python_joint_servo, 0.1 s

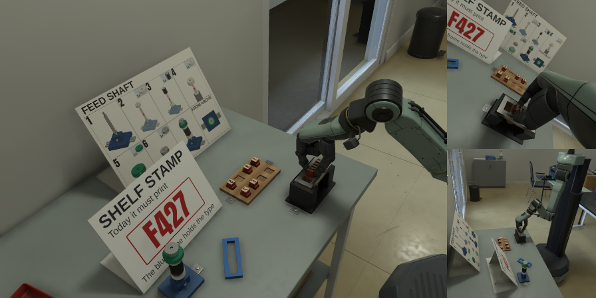R joints -12 13 121 -20 -101 29, 593 59 98, 2 5 -100, 90 -43 0, 4, tips 20 40 148, 22 71 150, 8 54 76, -14 51 67. Torso joints 591. Camera 584 774 749, 25 -73 -64, -96 -27 -7
arm.servo_j([-0.213, 0.220, 2.120, -0.349, -1.768, 0.508])
arm.gripper.move(0.004)
arm.move_thumb(0.020, 0.040, 0.148)
arm.move_index(0.022, 0.071, 0.150)
arm.move_middle(0.008, 0.054, 0.076)
arm.move_ring(-0.014, 0.051, 0.067)
torso.move(0.591)

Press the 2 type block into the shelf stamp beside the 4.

arm.servo_j([-0.253, 0.213, 2.106, -0.423, -1.749, 0.501])
arm.gripper.move(0.000)
arm.move_thumb(0.021, 0.051, 0.145)
arm.move_index(0.023, 0.061, 0.147)
arm.move_middle(0.008, 0.054, 0.077)
